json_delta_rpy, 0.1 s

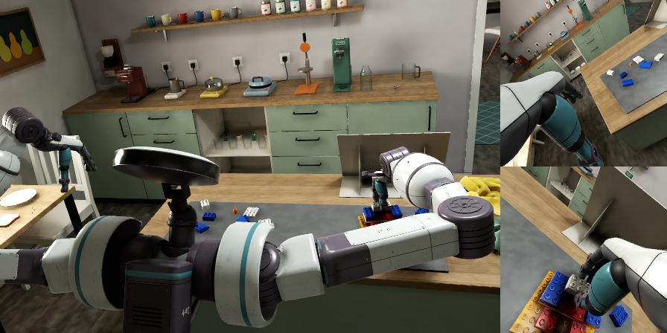R 776 -455 83, 1 1 -100, 97 23 1, 25, tips 21 34 152, 33 80 154, 9 80 154. L 360 460 395, 0 0 -100, -100 1 0, 119, tips 21 14 152, 30 -130 154, 6 -130 154. Base. Camera -707 -503 962, 85 31 -42, 28 -95 -13

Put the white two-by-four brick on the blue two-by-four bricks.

{"right": {"position": {"x": 0.1, "y": -0.1, "z": 2.3}, "grip": 0.09, "thumb": {"thumb_x": -0.4, "thumb_y": -7.0, "thumb_z": 3.6}, "index": {"index_x": 0.8, "index_y": 3.3, "index_z": 1.7}, "middle": {"middle_x": 0.7, "middle_y": 3.3, "middle_z": 1.5}}}
